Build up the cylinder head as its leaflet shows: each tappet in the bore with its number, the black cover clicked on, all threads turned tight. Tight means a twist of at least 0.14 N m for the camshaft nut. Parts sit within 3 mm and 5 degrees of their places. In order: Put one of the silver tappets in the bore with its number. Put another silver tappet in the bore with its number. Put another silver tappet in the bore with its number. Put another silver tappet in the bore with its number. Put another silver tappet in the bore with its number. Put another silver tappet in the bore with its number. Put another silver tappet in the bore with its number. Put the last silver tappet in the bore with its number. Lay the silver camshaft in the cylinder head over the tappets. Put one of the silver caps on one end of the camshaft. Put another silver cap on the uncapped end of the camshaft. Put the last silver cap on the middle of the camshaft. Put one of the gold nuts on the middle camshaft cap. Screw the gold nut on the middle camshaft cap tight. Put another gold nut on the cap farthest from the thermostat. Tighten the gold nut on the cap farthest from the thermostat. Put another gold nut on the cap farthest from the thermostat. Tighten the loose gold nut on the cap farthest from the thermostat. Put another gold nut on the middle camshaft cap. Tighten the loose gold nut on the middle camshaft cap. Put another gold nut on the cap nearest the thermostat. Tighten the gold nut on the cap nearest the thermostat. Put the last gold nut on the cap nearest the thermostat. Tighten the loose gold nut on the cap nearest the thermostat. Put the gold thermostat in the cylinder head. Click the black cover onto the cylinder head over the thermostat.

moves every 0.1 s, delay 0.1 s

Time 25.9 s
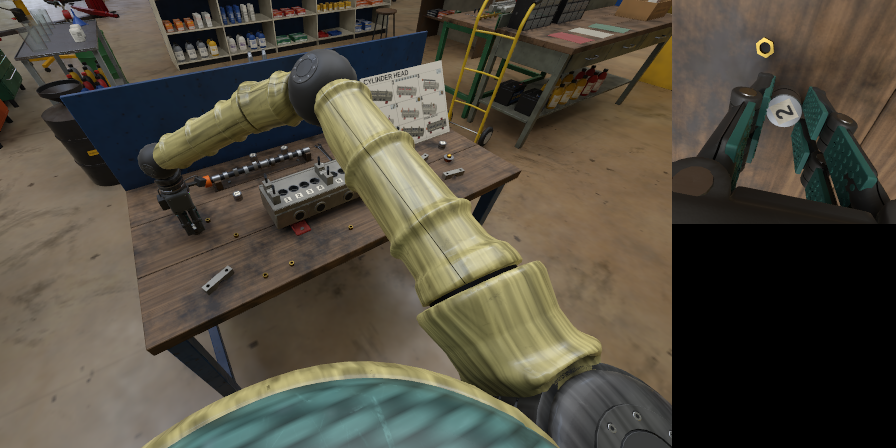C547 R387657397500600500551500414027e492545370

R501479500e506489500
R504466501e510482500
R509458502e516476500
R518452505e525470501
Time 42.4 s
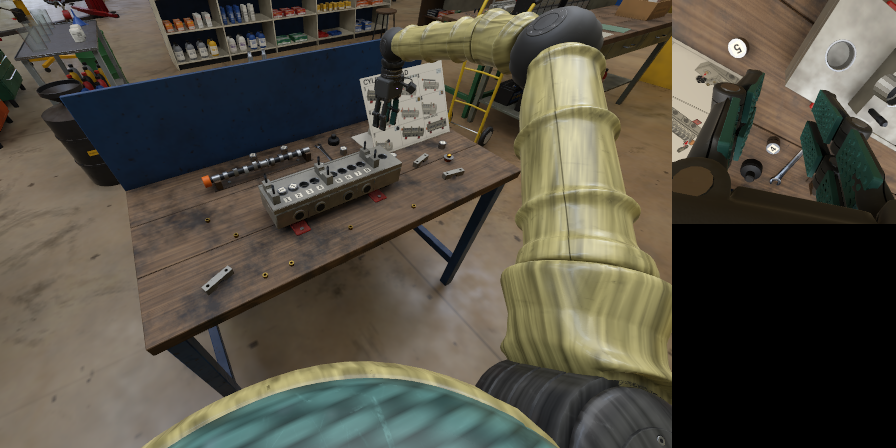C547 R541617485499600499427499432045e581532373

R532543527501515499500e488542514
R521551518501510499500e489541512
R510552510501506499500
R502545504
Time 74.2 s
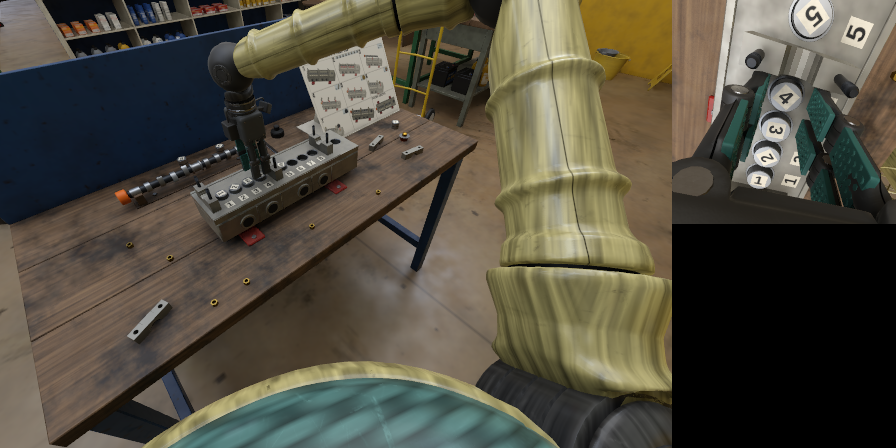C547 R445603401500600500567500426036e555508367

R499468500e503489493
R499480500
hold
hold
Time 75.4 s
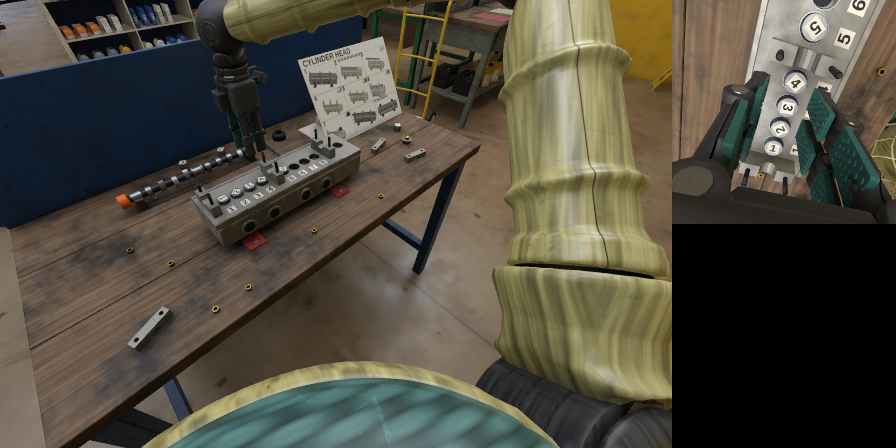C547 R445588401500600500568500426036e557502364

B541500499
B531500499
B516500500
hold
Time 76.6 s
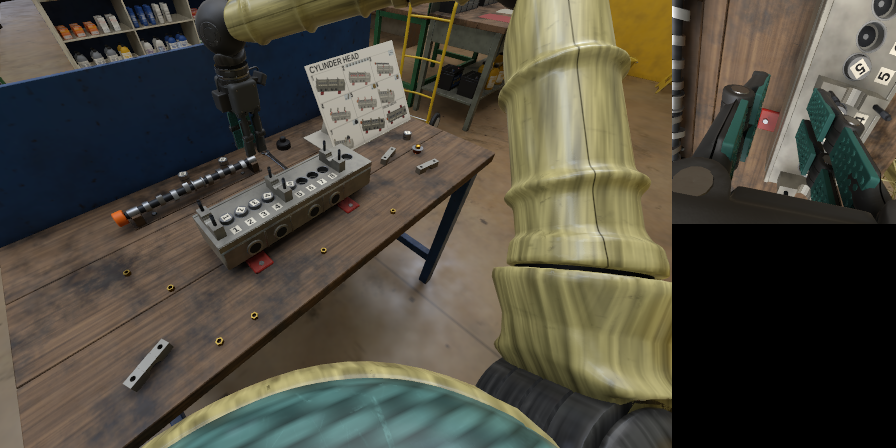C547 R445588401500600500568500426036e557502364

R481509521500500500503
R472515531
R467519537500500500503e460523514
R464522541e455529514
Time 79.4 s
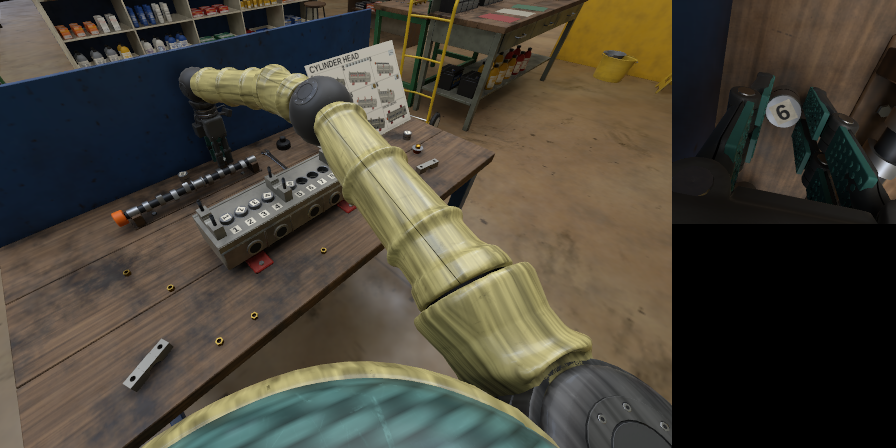C547 R401632450500600500568500426027e491555371

hold
hold
R500490500
R501480499
R505469496
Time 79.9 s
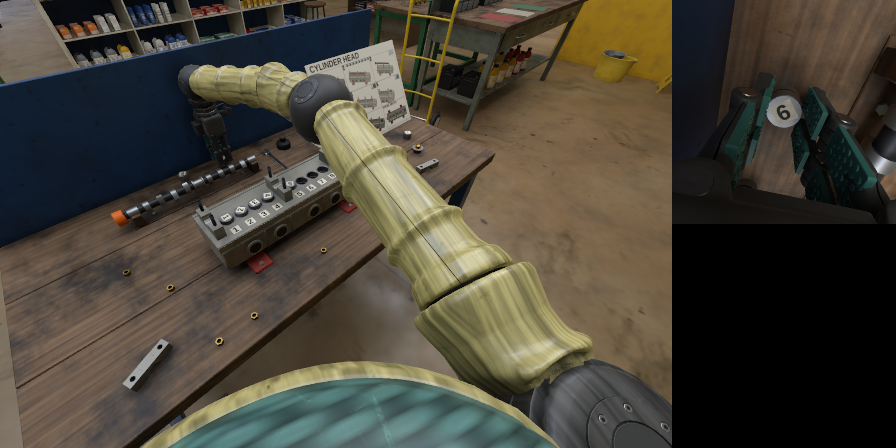C547 R401629450500600500568500426027e491554371

R510463492e521472503
R522460485e539460507
R533464476e554454507
R542471470e563454505
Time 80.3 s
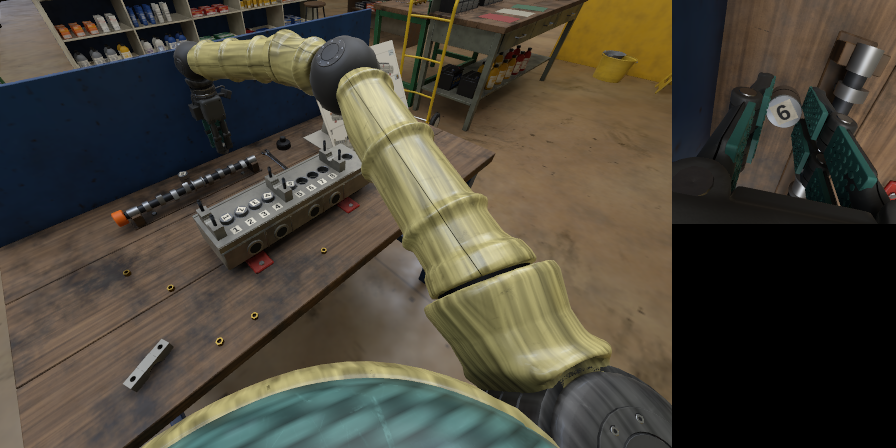C547 R410612444500600501568501426027e507535373

R546478467e563459502
R547484466e561466499
R548488465e559472497
R549489465e558475494
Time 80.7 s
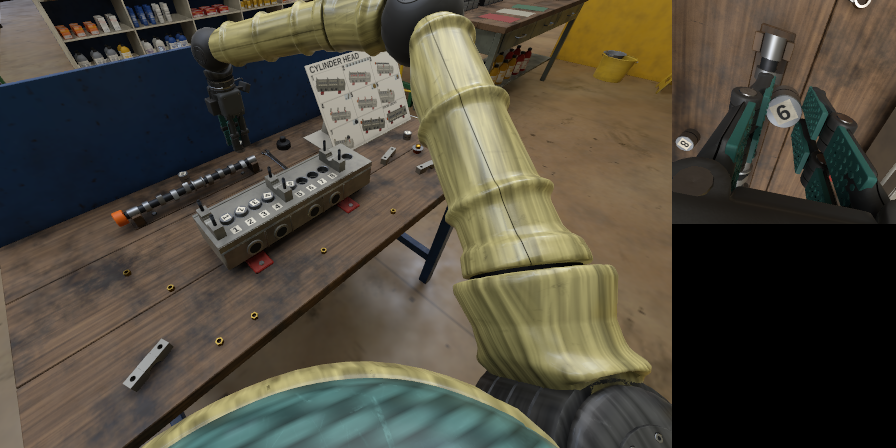C547 R431605429500600501568501426027e535519373

R548489465e556478492
R548490465e555481490
R548491465e554484488
R548491465e553486486
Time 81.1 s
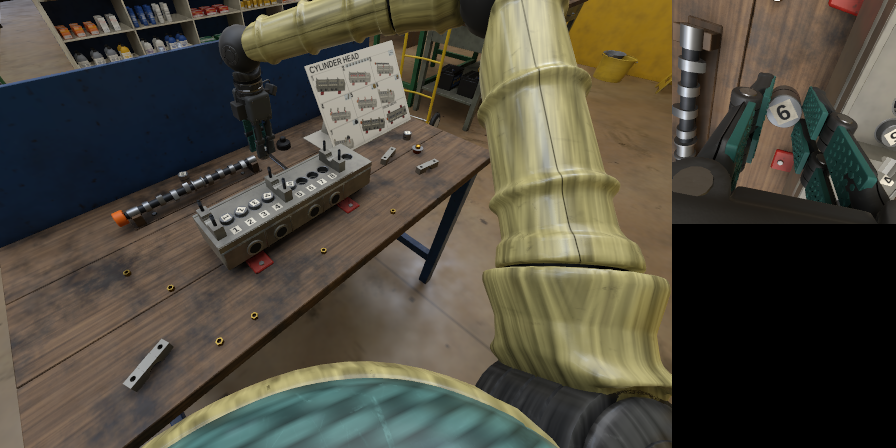C547 R449601416499600501568501426027e553512370

R548492465e552488484
R544495468e547492485
R538501472e540497487
R525510482e525502493
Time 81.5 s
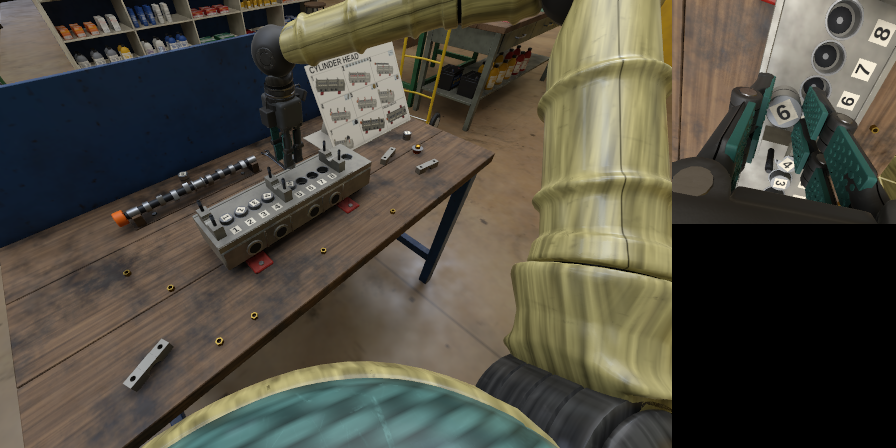C547 R468598402499600501568501426027e576507363

R512516491e510506500
R503512497
hold
hold
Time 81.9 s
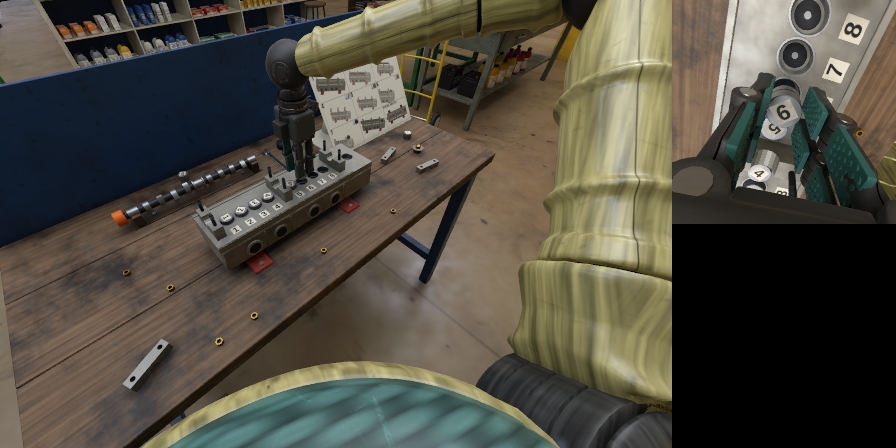C547 R474603398500600500568500426027e583508361

hold
R500500500
R500502501
R500503501
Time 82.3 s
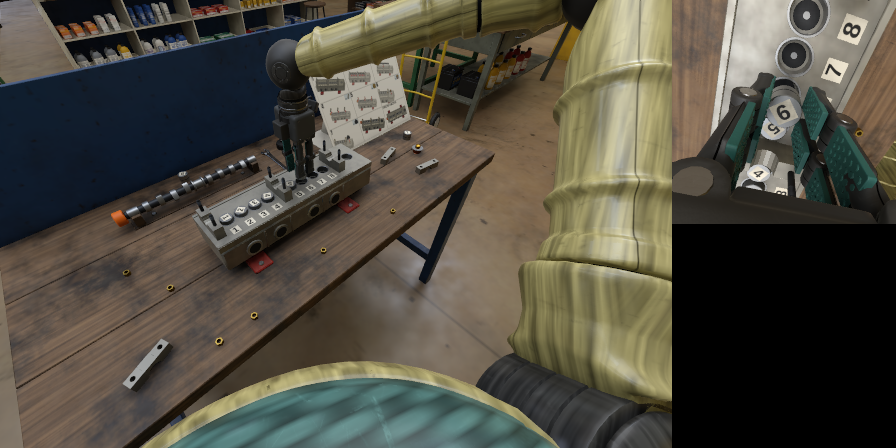C547 R474603398500600500568500426027e583508362

R500504500
R500505500
R500505500
R500505500
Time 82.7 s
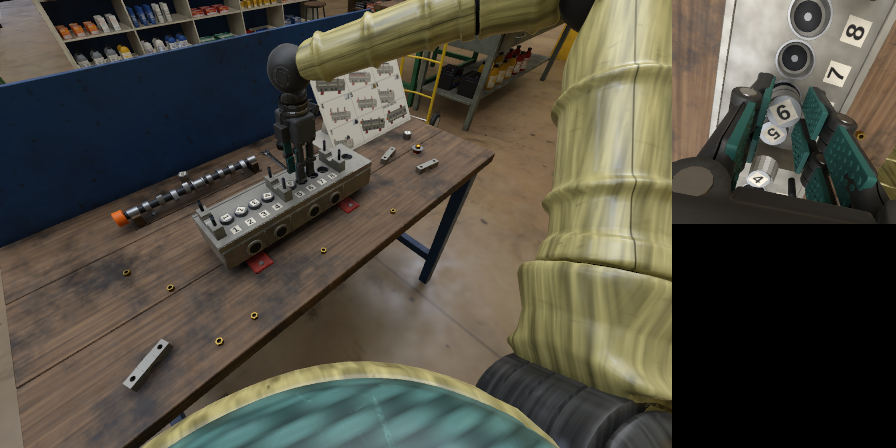C547 R474605399500600500568500426027e583509362

R500505499
R499505499
R499505500
R500505500
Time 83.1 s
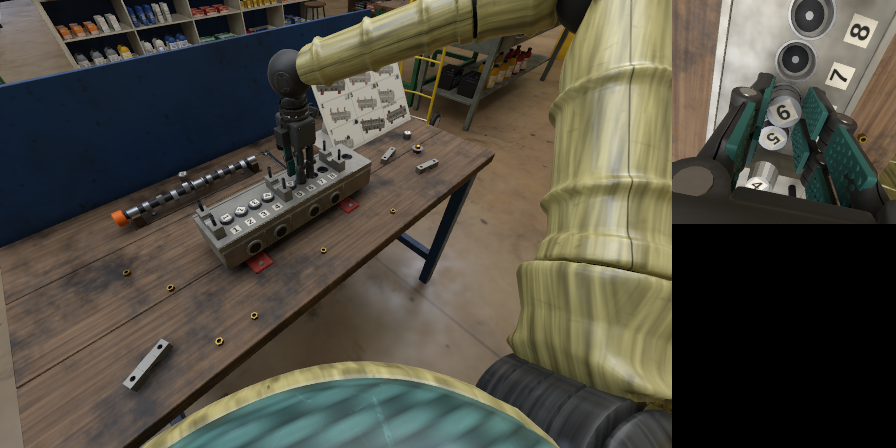C547 R474607398500600500568500426027e582509363

R500505500
R500504500
R500504500
R500505500
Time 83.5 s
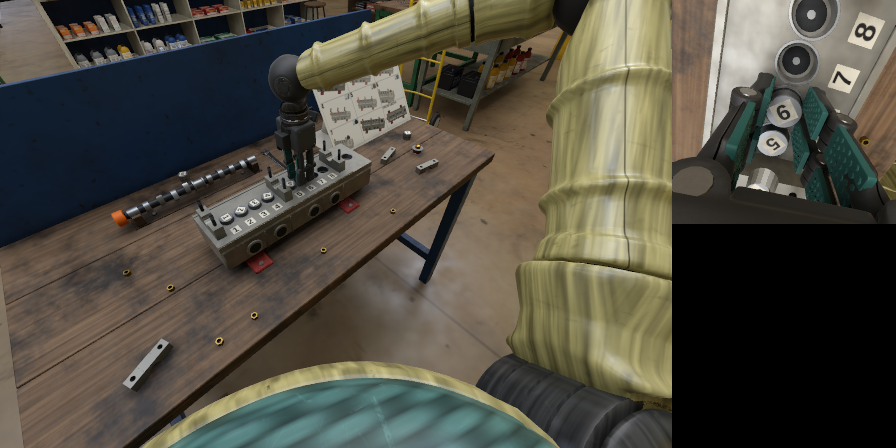C547 R474610399500600500568500426027e582510363

hold
hold
hold
R500500500500500500510
R500500500500500500509
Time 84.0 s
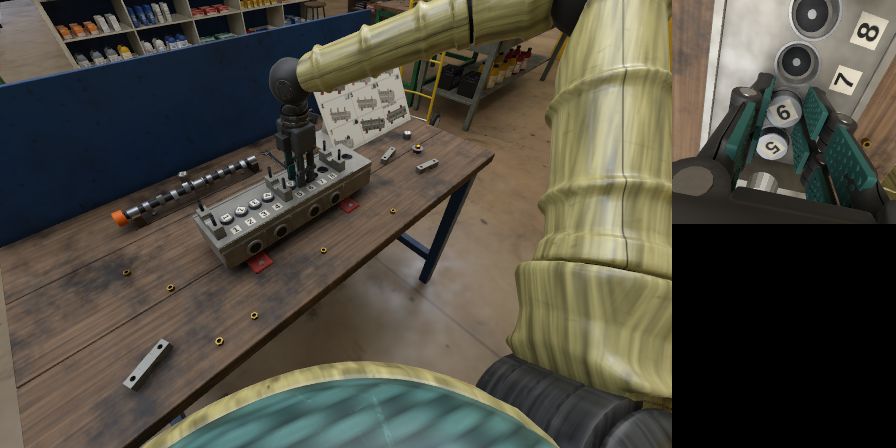C547 R474611399500600500568500426030e582510364

hold
hold
R500492499
R500478499e504494495
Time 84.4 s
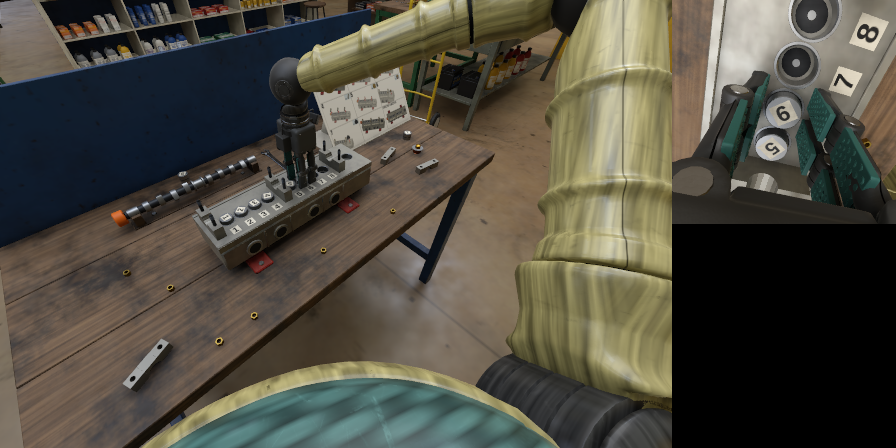C547 R474610398500600500568500426036e582510363

R502464502e508491492
R506454507e510488489
R515456517e515491489
R528466530e520499491
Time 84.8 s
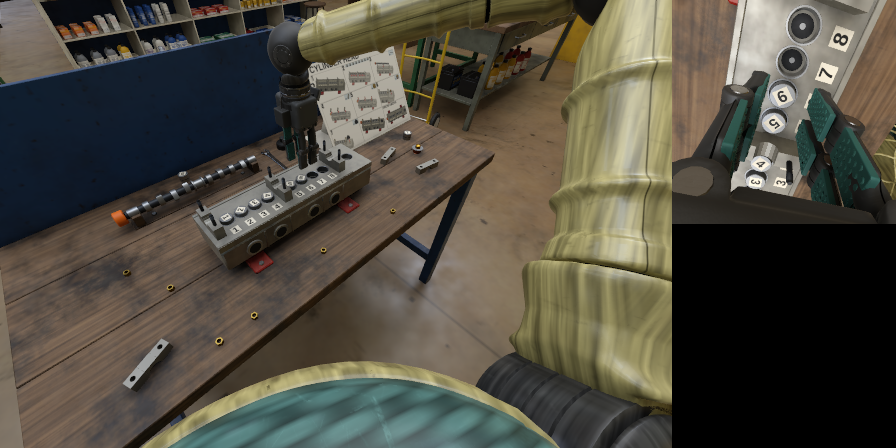C547 R477592402500600500568500426036e587506359

R537483540e522507495
R541499544e521513499
R541509545500500499503e518517502
R541513544e516518503
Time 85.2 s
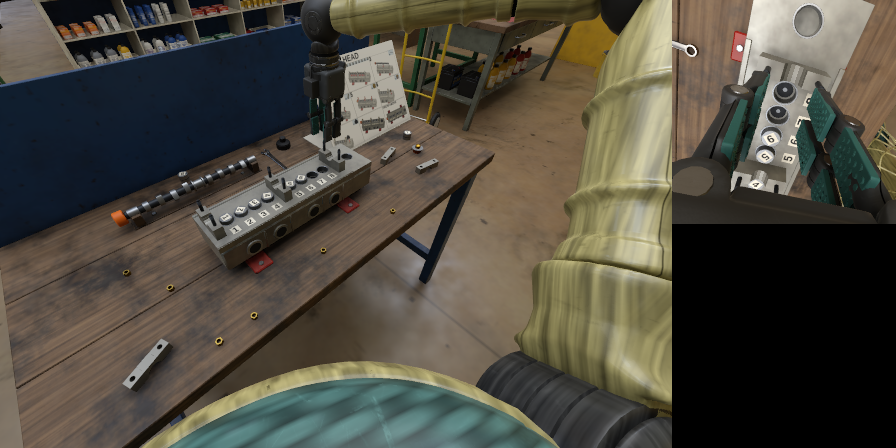C547 R492588418500600499568500426036e594509358

R541515544501500499505e514517503
R541517544e511517504
R541517544e509518505
R540516544e506517505
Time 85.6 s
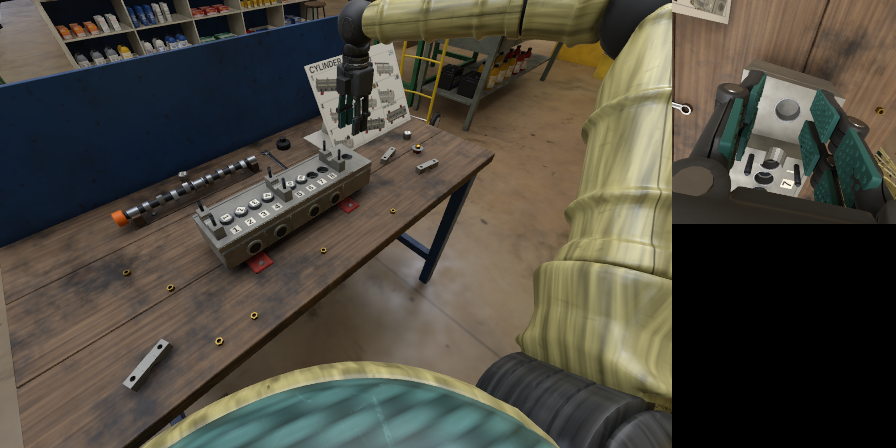C547 R510595438500600499568500426042e600517359

R541516544501500500503e504517506
R541516544e501516507
R542516545e498517509
R541517544e495518510
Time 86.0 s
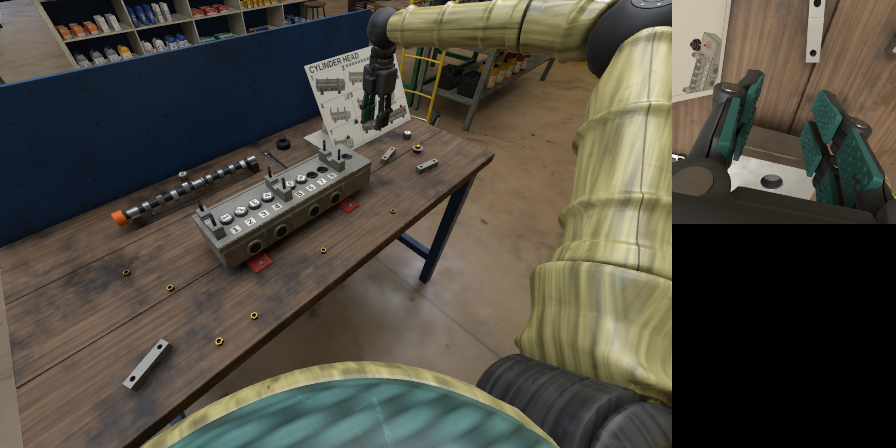C547 R528601457499600499568500426045e602524362

R541517544e492518511
R540516544e488519513
R540516544e484521515
R540519544e480525517
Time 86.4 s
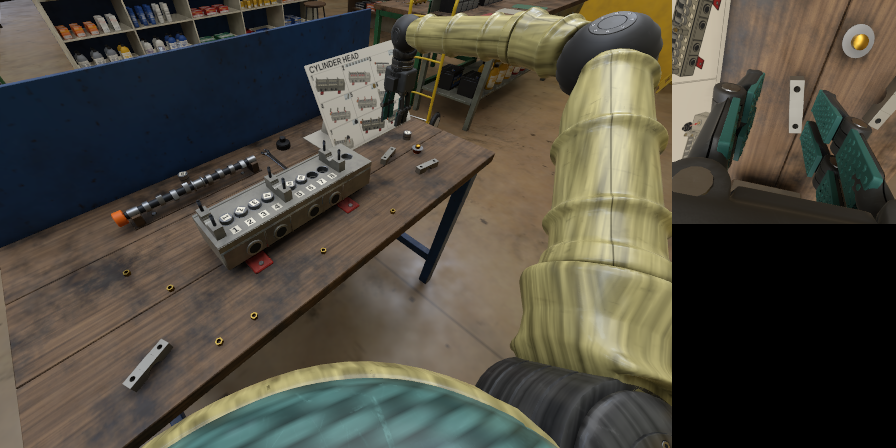C547 R546608476499600499568500426045e598533367

R537522541e477528517
R532525536e475530516
R523525526502500498500e479527514
R512525513
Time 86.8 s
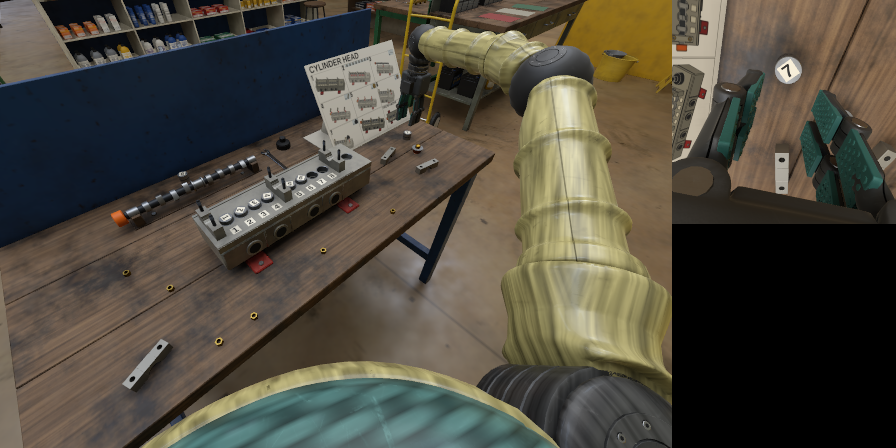C547 R562618493499600499568500426045e587545375

R503520504
R500509501
hold
hold
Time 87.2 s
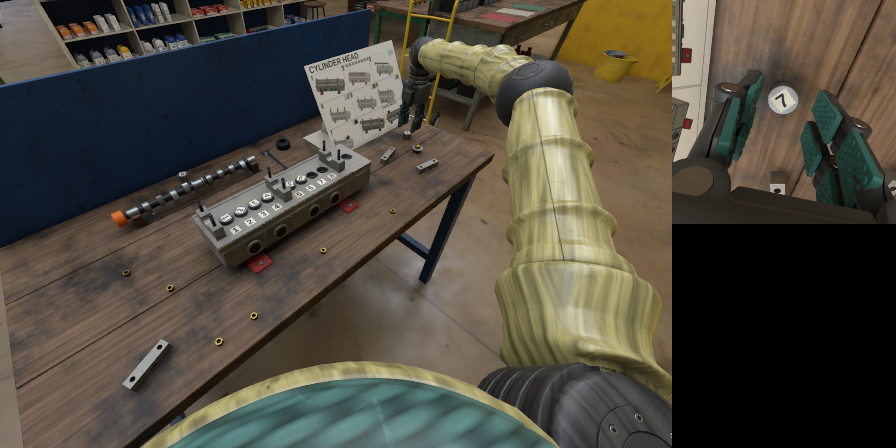C547 R564625495500600500568500426045e584551377

R499499499500500500500
R499504499
R499512499
R499516499
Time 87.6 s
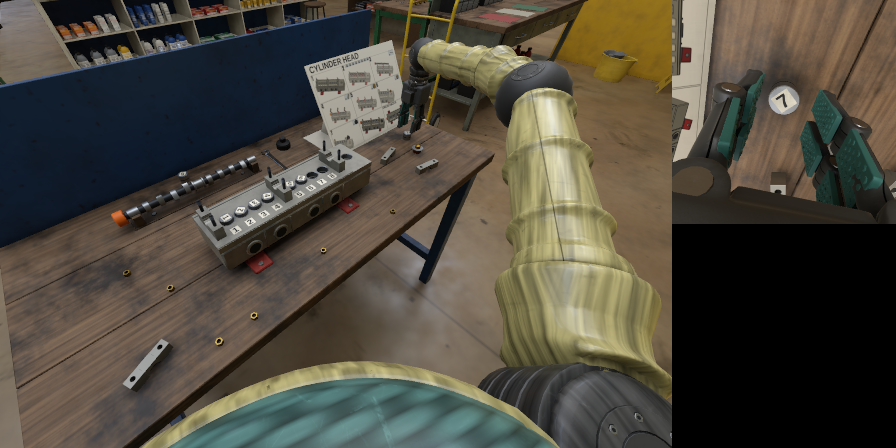C547 R564626495500600500568500426045e584551377

R500514500
R500510499
R499504499
hold
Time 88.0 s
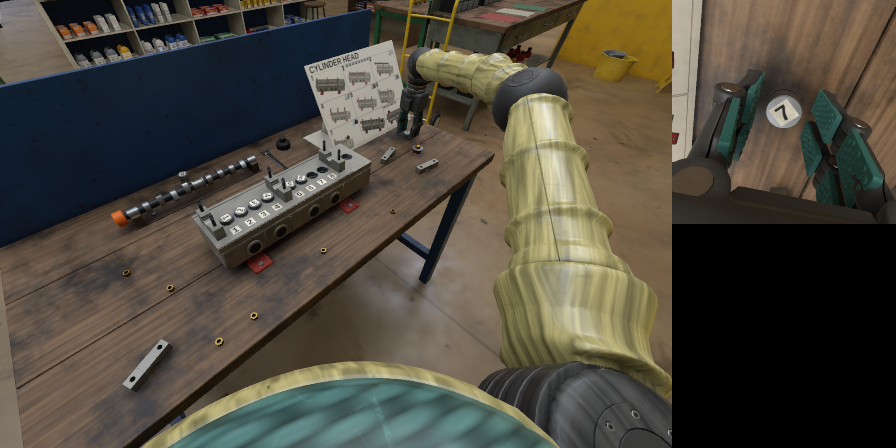C547 R564632495500600500568500426045e584554378

R500498500500500500478
hold
hold
R499499499
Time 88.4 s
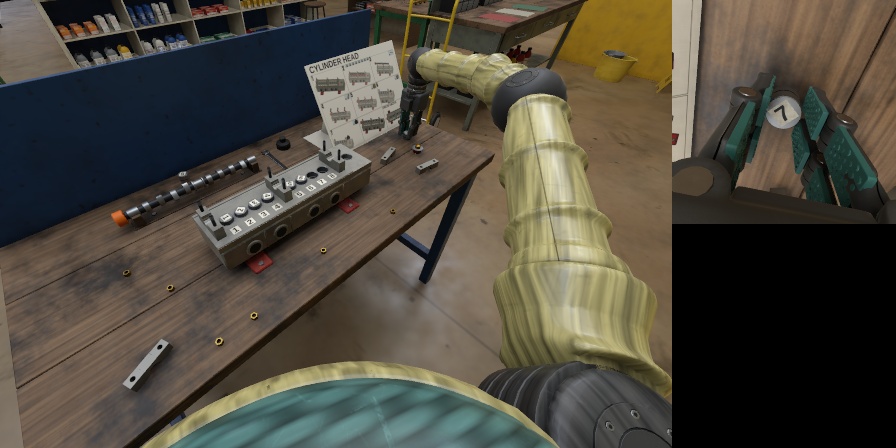C547 R564632495500600500568500426027e584554378

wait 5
R499499499
hold
hold
hold
R499490499
R497480497
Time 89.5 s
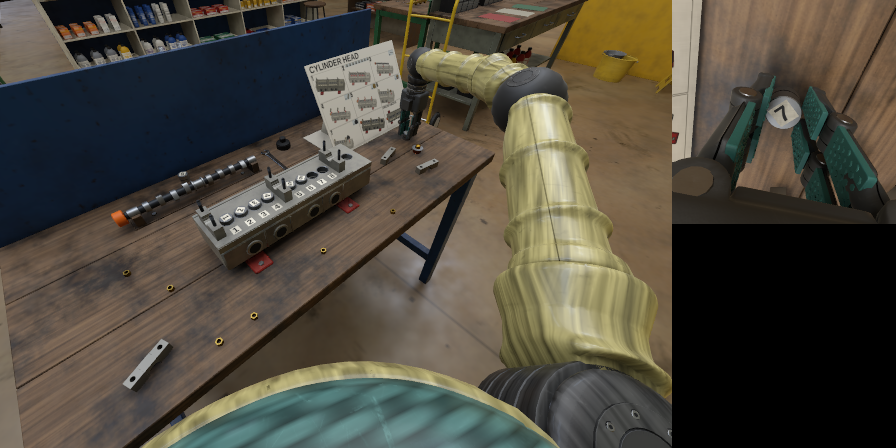C547 R564632495500600500568500426027e584554378

R489474488
R479473477e521476488
R470472468
R464473462
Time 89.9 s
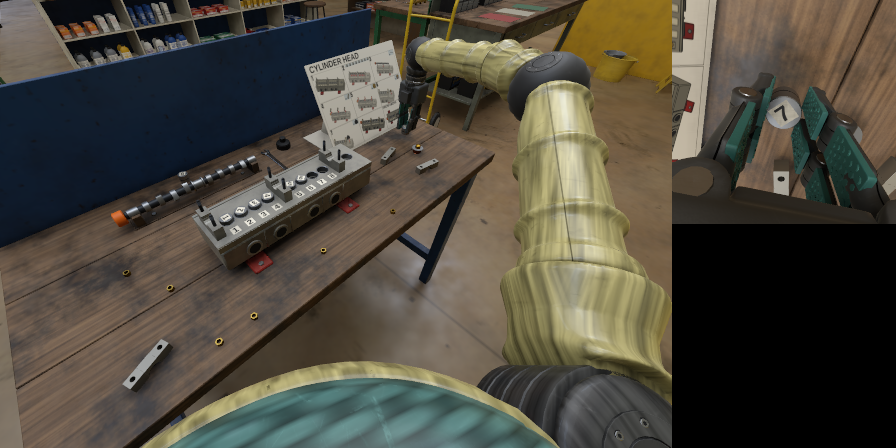C547 R557621488500600501568500426027e592542372

R461475458
R460477457e517477485
R460477458e513481487
R460477458e509481488
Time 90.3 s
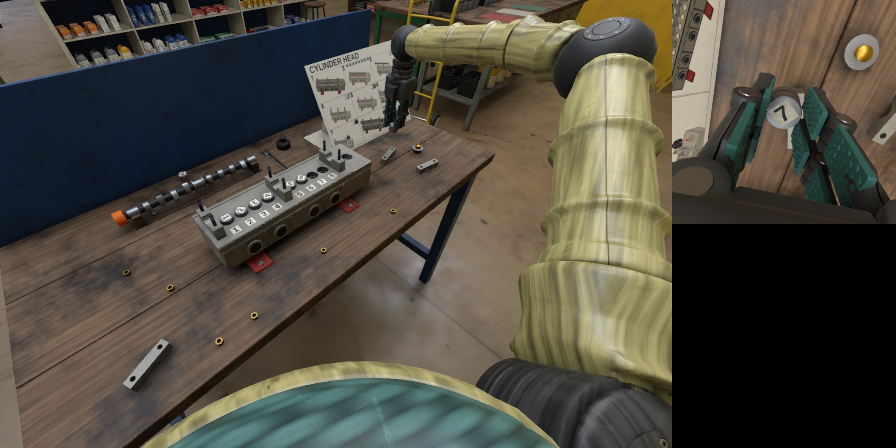C547 R541611471501600501568500426027e600531366

R459477457e506481489
R460477457e503481490
R460477457e501481491
R459478457e498482493
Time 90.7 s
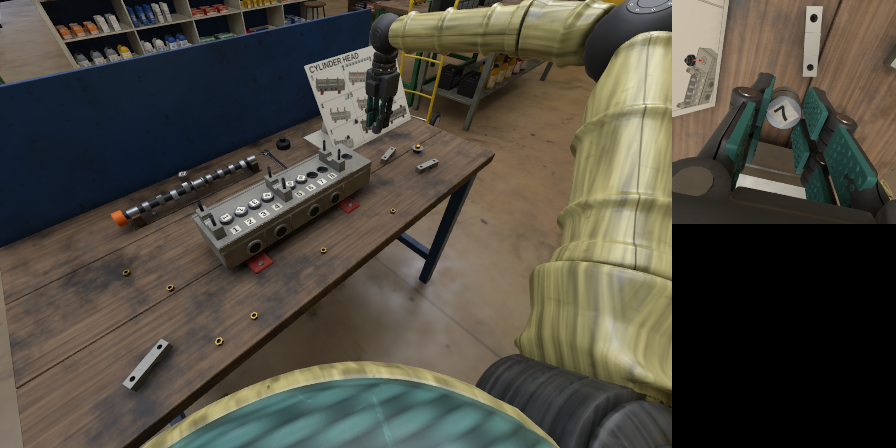C547 R527602455501600501567500426027e602525362

R459478457e496482493
R460478457499500501500e494482494
R460477457e492482494
R460478457e489481495
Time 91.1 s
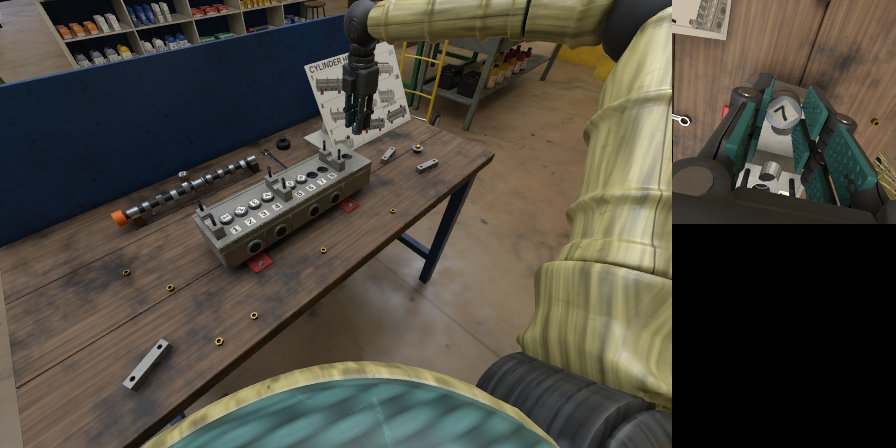C547 R510593436500600501567501426027e601517359

R459481457e486481496
R459485457e484483498
R460499457e482488501
R463515461e481493504
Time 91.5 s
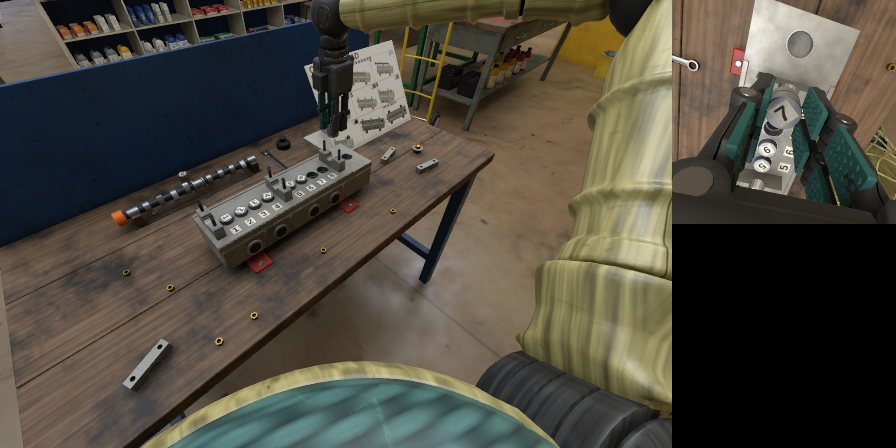C547 R493585418500600501567501426027e596508357

R472530472e484501508
R484539484e489509510
R493537493e494512510
R497528498
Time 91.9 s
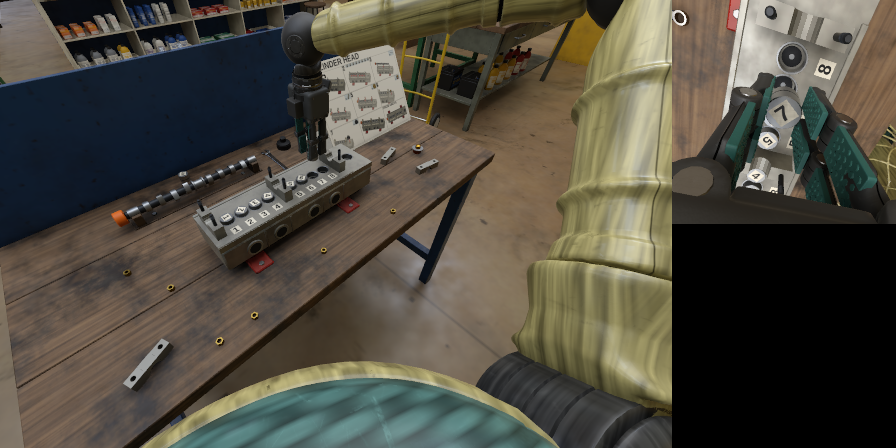C547 R481596405501600500567500426027e589508359

R499515499
hold
hold
hold
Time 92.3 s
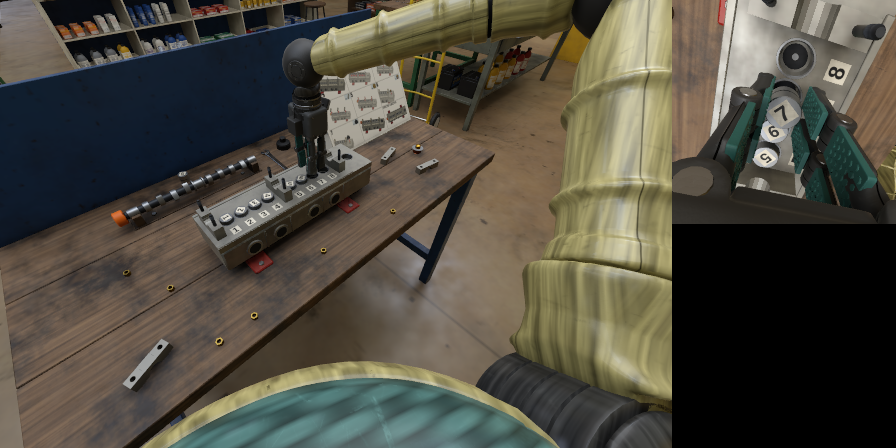C547 R481604405500600500567500426027e588511361

hold
hold
R499500500
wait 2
R500500500
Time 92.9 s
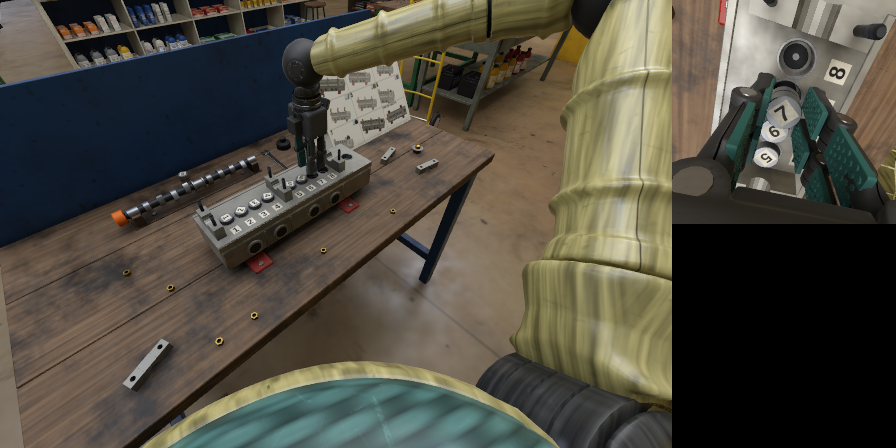C547 R480604405500600500567500426027e588511361

hold
hold
R500501499
R501502499
R501504500
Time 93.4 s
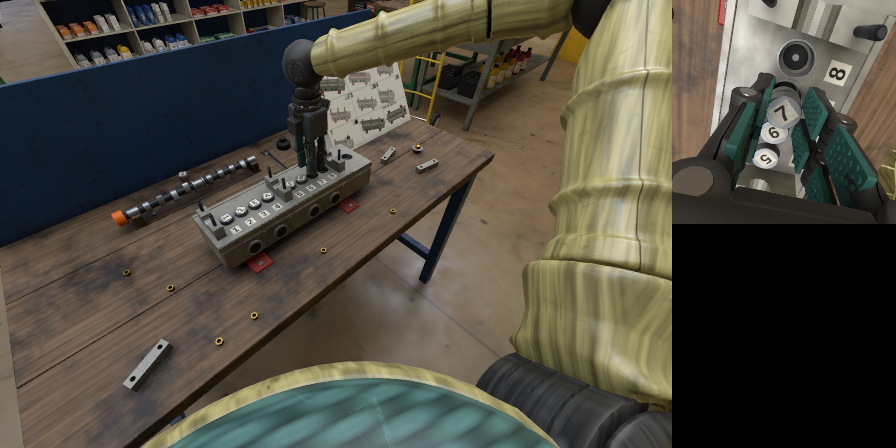C547 R481605405500600500567500426027e588511362

R500504500
R500504500
R500504499
R500504499
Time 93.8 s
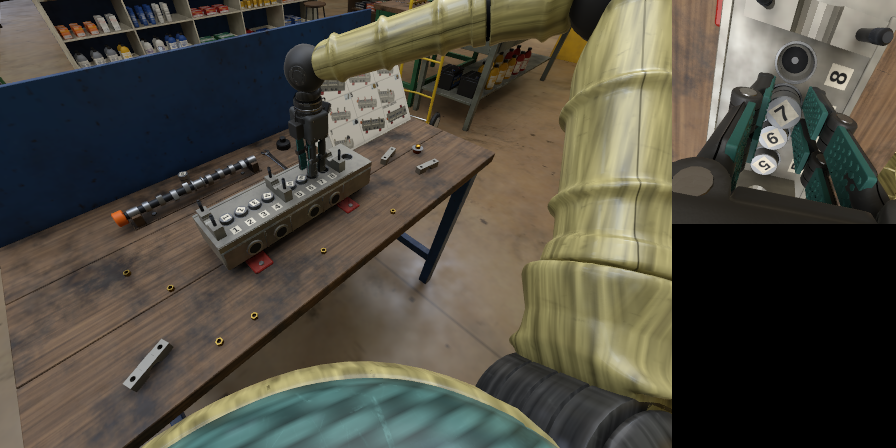C547 R481607405500600500567500426027e588511362

R500505500
R500506500
R500506500
R500504500
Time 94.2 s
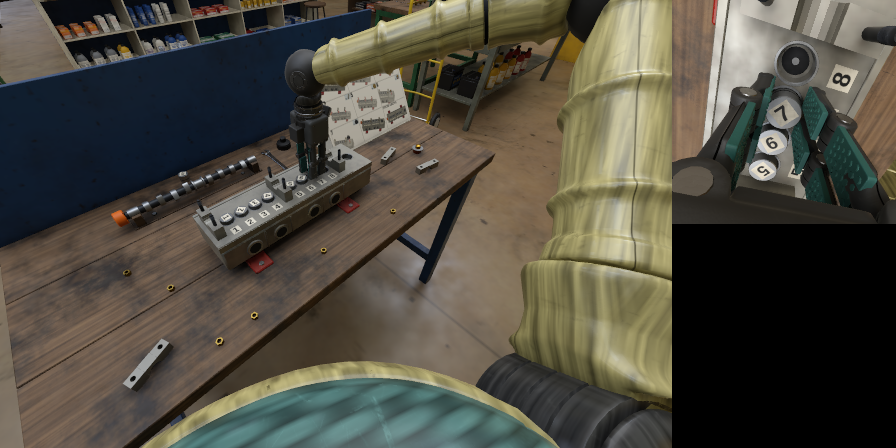C547 R481609405500600500567500426027e587512362

R500504500
R500503500
hold
hold
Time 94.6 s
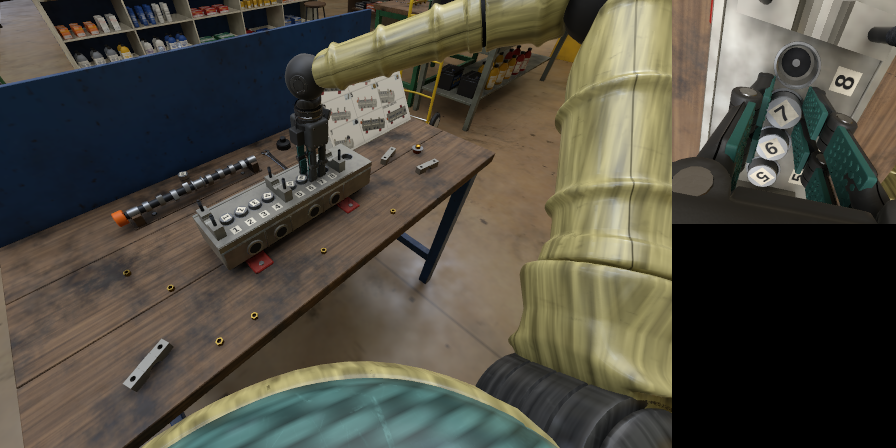C547 R481611405500600500567500426027e587513363

hold
R500500500500500500510
R500500500500500500509
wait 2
R500491499
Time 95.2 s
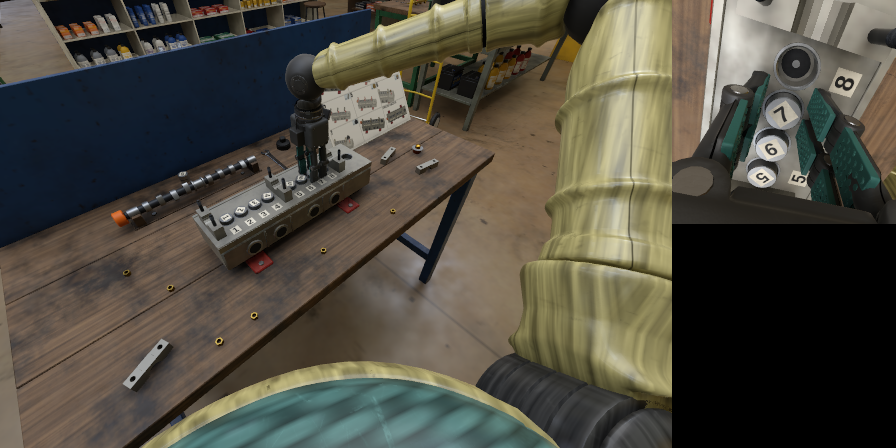C547 R481611405500600500567500426036e587513363

R500477499e503494495
R487473502500504500500e491491498
R466481507500510500500e467490506
R448494513500514499503e448491511
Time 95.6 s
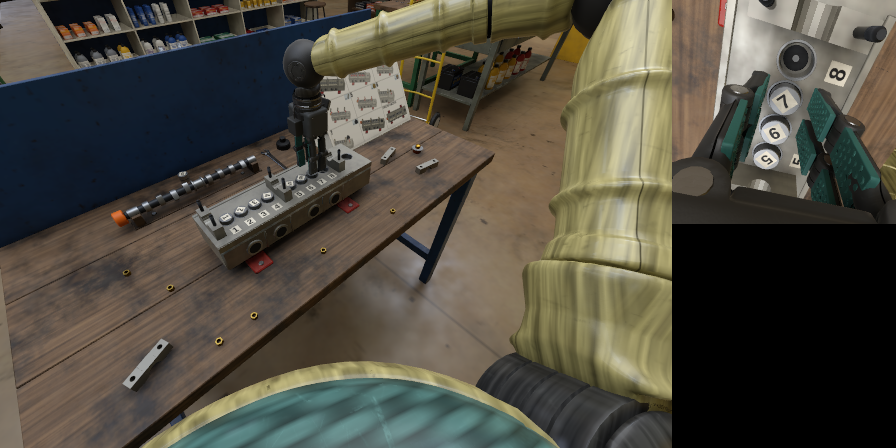C547 R479603405499600500566501425036e586510362

R440503514500516499503e438495513
R438506514500518500504e435500512
R438507515501518501500e436504510
R438509515501518501500e436507507
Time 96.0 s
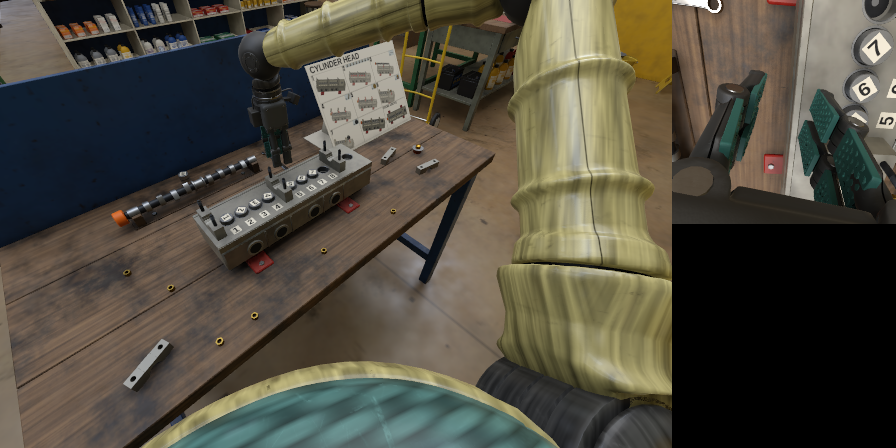C547 R455603411501600499546499411041e561508367

R438510515501518501500e436510505
R439510514501518500504e436513503
R439509514501518501500e436516501
R438510515501518501500e436520498
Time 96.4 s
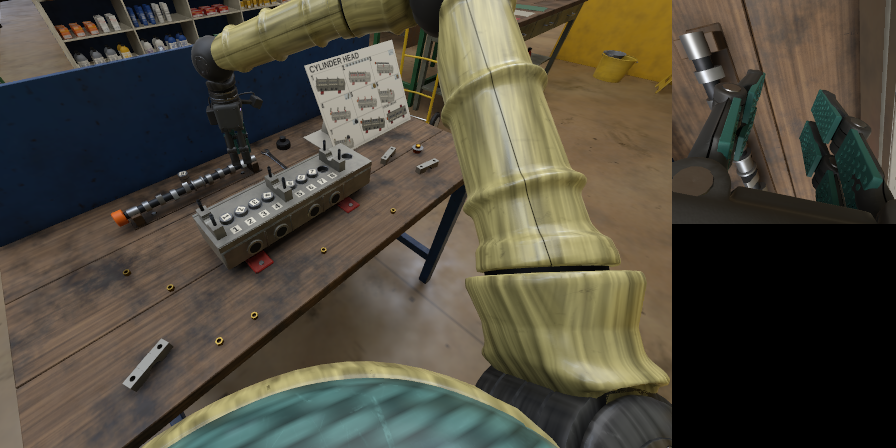C547 R428607417501600499520499402045e532512369

R439510515501518501500e435525496
R439511515501518501500e434530493
R439512515501517501500e433535489
R443515514501516500500e435542486
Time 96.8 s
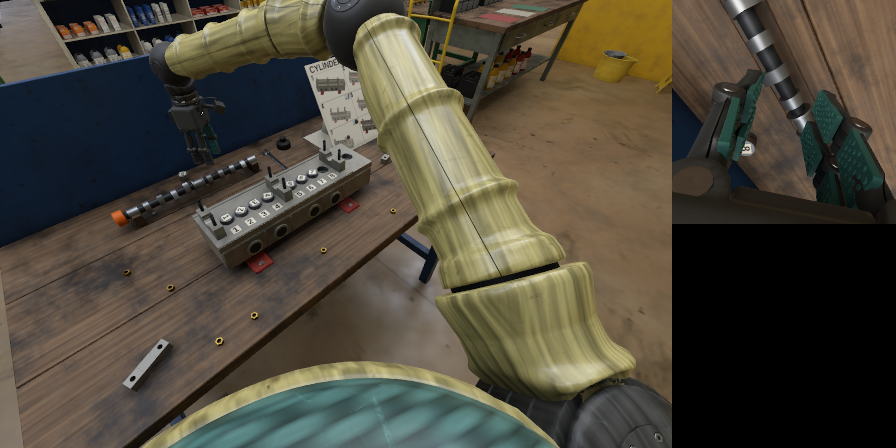C547 R401611424501600499493499400045e503524368

R449520513502515500500
R463524510502511500500
R480525505502506501500
R493519503
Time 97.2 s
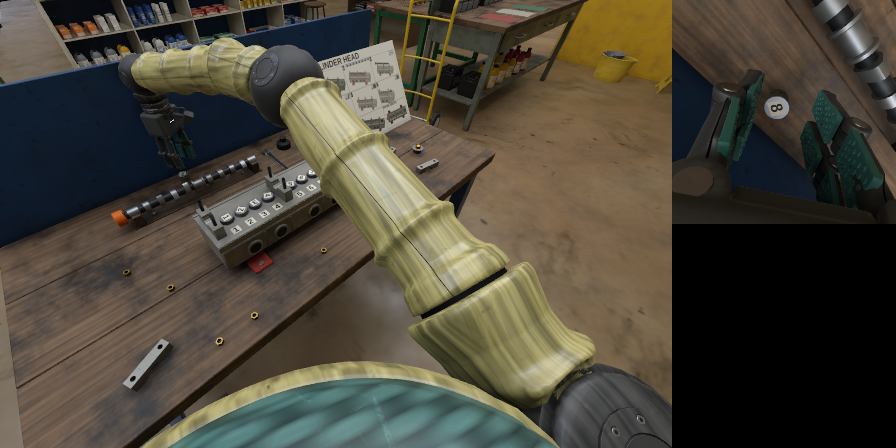C547 R380620429501600499472499404045e477543361

R500509502501501501500
hold
hold
hold
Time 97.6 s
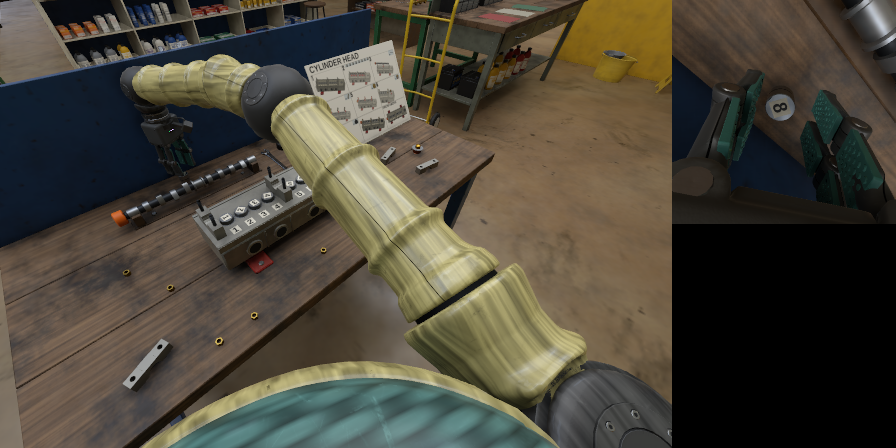C547 R377625429500600500470500405045e475547361

hold
hold
R501500501
hold
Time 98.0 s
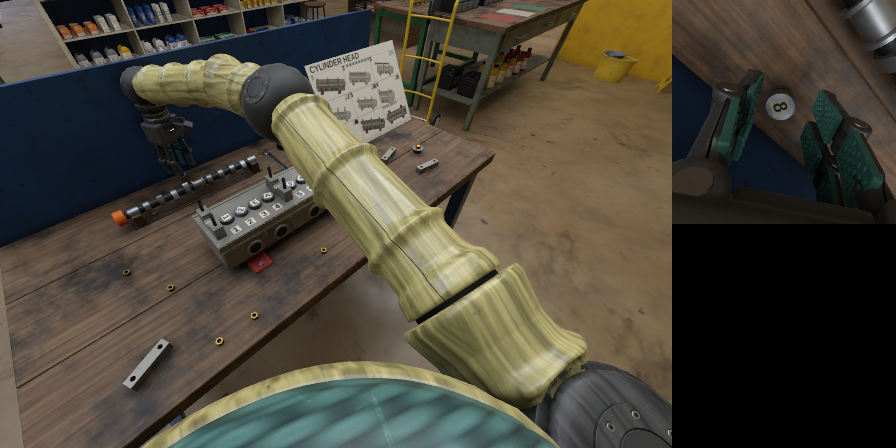C547 R378625430500600500470500405045e475547361

hold
hold
R498507500502500499500
R496515501504500498500
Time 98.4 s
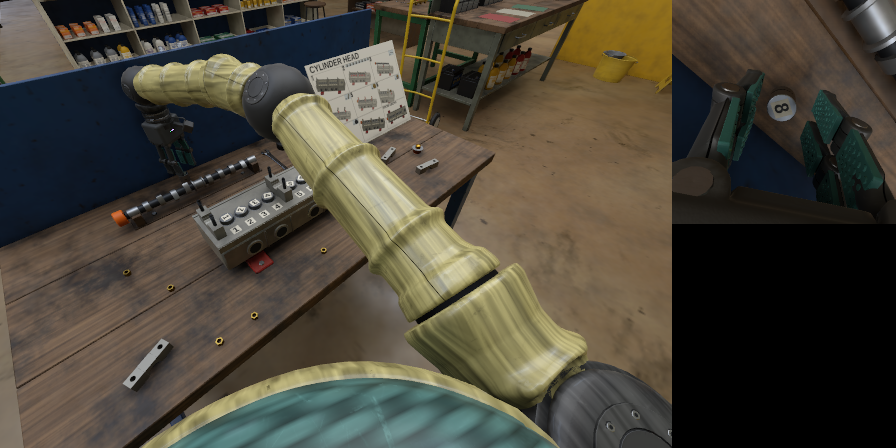C547 R378626430500600501470501405045e474547361

R496517500
R498514499502500500500
R500508500
hold
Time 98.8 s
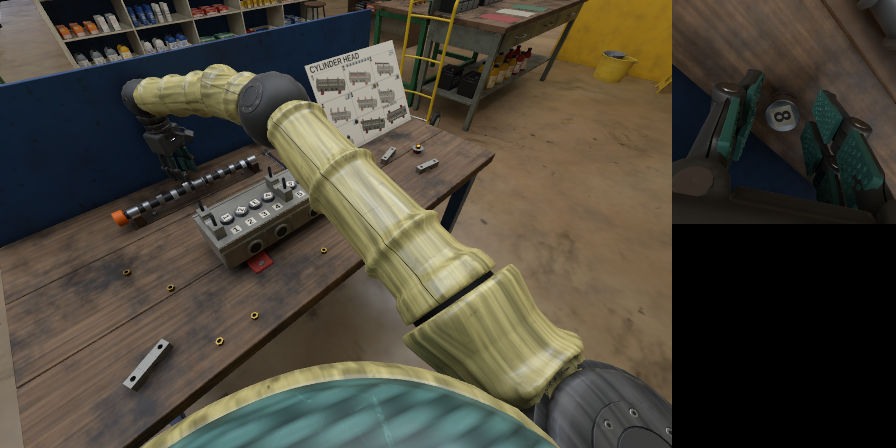C547 R377632430501600504470504405045e473550360

hold
R500500499500500500478
hold
R500499500
